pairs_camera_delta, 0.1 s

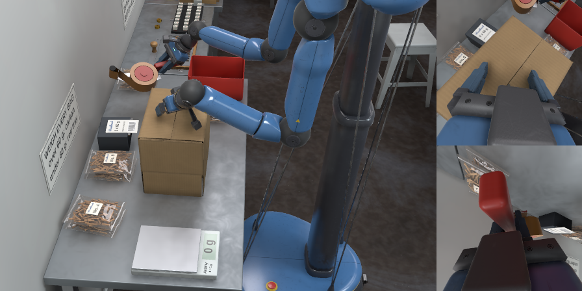R -229 -313 2166, -68 56 48, 44 83 -34, 26. L -149 -123 1774, -33 14 93, 90 -27 35, 90. Base. Camera 2112, 2 -77 -64

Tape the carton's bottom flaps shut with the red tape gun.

R: position x=+7 y=-50 z=+1 rotation rx=+14.1 ry=-14.0 rz=-3.9 grip=-26 | L: position x=+1 y=+4 z=+4 rotation rx=-0.5 ry=+0.3 rz=-0.4 grip=+1 | base forward=+0 left=+0 turn_left=+0.0
